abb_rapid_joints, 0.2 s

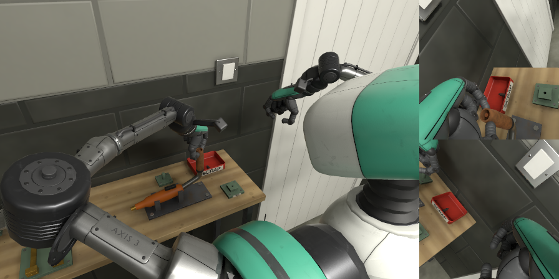R joints 110 67 -78 121 83 -78 38, 477 -188 225, 0 0 -100, 95 30 0, 13, tips 17 27 106, 17 66 107, 6 43 74, -10 41 66, -21 39 60. L joints -52 134 67 107 100 -47 14, 518 71 156, 0 1 -100, -69 72 1, 8, tips 16 -31 108, 18 -64 109, 6 -45 63, -10 -43 56, -22 -42 51. Torso joints 226. Base. Camera -53 342 639, 73 -39 -56, -47 -88 1
T_ROB_R: MoveAbsJ [110.2,66.9,-77.9,121.0,83.3,-78.0,38.3], vmax, fine, tool0;
T_ROB_R: g_MoveTo 12.9;
T_ROB_R: Set_thumb [17.3,27.0,106.1];
T_ROB_R: Set_index [17.3,66.4,107.4];
T_ROB_R: Set_middle [6.4,43.4,73.8];
T_ROB_R: Set_ring [-9.9,40.6,65.6];
T_ROB_R: Set_little [-21.3,38.8,59.7];
T_ROB_L: MoveAbsJ [-52.1,134.3,66.8,107.5,100.2,-47.4,14.2], vmax, fine, tool0;
T_ROB_L: g_MoveTo 8.2;
T_ROB_L: Set_thumb [16.0,-31.0,107.5];
T_ROB_L: Set_index [17.9,-63.5,108.9];
T_ROB_L: Set_middle [6.4,-44.9,62.7];
T_ROB_L: Set_ring [-10.4,-43.0,55.6];
T_ROB_L: Set_little [-21.9,-41.5,50.8];
Set_torso [226.2];
Set_base [0.0,0.0,0.0];

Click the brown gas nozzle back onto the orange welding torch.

T_ROB_R: MoveAbsJ [110.2,67.0,-77.9,121.2,83.3,-78.0,38.4], vmax, fine, tool0;
T_ROB_R: g_MoveTo 13.0;
T_ROB_R: Set_thumb [16.8,26.7,106.2];
T_ROB_R: Set_index [17.3,66.7,107.5];
T_ROB_R: Set_middle [6.4,43.5,74.0];
T_ROB_R: Set_ring [-9.9,40.7,64.8];
T_ROB_R: Set_little [-20.6,38.9,59.2];
T_ROB_L: MoveAbsJ [-51.9,134.2,67.0,107.5,100.2,-47.5,14.2], vmax, fine, tool0;
T_ROB_L: g_MoveTo 0.0;
T_ROB_L: Set_thumb [21.4,-58.0,89.9];
T_ROB_L: Set_index [23.8,-36.2,89.2];
T_ROB_L: Set_middle [6.4,-44.7,62.6];
T_ROB_L: Set_ring [-10.6,-43.3,55.4];
T_ROB_L: Set_little [-21.5,-41.5,50.7];
Set_base [-0.1,0.1,0.0];
